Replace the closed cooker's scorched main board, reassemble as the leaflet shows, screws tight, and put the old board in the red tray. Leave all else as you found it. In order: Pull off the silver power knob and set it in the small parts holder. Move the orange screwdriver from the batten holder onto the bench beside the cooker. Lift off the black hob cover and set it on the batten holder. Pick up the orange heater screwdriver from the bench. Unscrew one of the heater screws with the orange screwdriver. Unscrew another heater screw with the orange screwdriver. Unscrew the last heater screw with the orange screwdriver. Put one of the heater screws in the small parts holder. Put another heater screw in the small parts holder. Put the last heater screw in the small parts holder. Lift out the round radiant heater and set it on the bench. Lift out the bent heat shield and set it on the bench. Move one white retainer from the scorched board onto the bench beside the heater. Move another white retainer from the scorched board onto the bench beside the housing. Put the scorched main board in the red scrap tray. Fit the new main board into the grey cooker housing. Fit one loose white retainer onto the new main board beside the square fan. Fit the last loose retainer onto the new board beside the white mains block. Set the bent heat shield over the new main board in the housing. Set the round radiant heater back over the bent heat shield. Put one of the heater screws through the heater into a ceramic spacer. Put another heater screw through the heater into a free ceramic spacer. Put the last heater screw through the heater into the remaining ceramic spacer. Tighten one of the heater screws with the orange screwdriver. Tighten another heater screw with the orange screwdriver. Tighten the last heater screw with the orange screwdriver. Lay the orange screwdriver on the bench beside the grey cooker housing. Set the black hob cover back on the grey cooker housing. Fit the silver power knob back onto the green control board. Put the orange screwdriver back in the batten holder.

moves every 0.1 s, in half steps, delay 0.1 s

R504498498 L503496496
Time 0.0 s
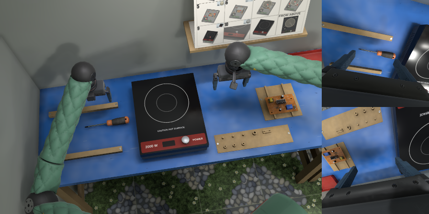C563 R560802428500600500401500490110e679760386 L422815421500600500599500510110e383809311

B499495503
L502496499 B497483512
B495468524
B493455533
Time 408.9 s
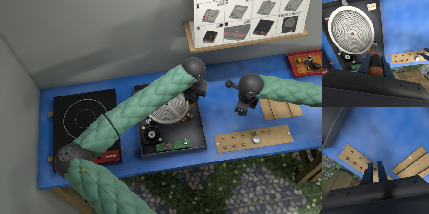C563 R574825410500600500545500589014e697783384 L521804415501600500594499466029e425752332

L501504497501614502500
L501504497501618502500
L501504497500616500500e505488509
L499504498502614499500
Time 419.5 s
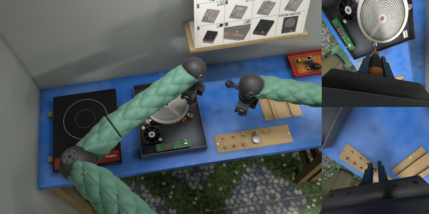C563 R574825410500600500545500589014e697783384 L521804415500600500553500585029e427756332

L500504496503614501500e502482508
L499504498500616500500
L499504498500618500500
L501504497503616501500e501486506
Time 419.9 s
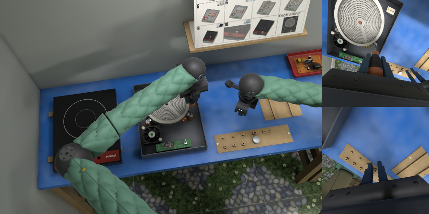C563 R574825410500600500545500589014e697783384 L521804415500600500598500518029e426751332

L501504497503616501500
L499504498500618500500
L499504498500618500500e505486509
L499504498502614499500
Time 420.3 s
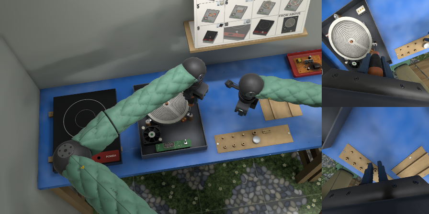C563 R574825410500600500545500589014e697783384 L521804415500600500579500439029e425748333

L501504497502616499500
L501504497503616501500e504488507
L501504497502616499500
L501504497502616499500
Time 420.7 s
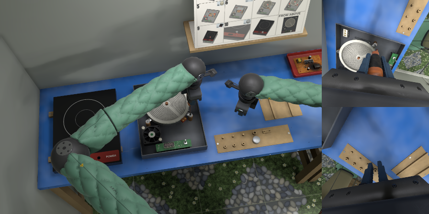C563 R574825410500600500545500589014e697783384 L521804415500600500509500400029e425744334

L502504499500618500500e504490507
L502504499500616500500
L501504497502614499500
L501504497502618499500e503492505
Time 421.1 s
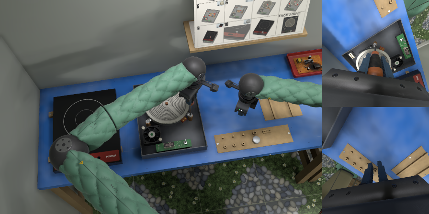C563 R574825410500600500545500589014e697783384 L521804415500600499433499425029e425740334

L501504497502608499500
L501504497500572500500
hold
hold
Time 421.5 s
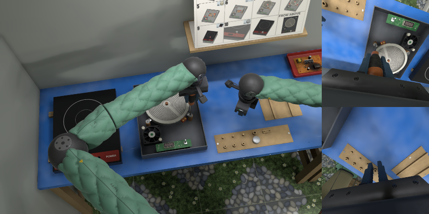C563 R574825410500600500545500589014e697783384 L521804415500600500401500486029e425738335

hold
L501496497
L501488497502498499500
L501486497502484499500
L500490496500464500500
